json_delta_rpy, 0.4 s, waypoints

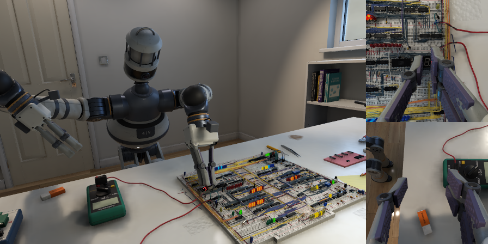R 475 -309 142, -1 60 -80, 100 1 0, 60. L 679 12 42, 44 -10 -89, -2 -99 10, 11. Camera 1175 -260 339, -89 38 -24, 40 91 -6

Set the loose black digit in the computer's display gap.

{"left": {"position": {"x": -0.2, "y": 2.8, "z": -1.1}, "grip": 0.00}}
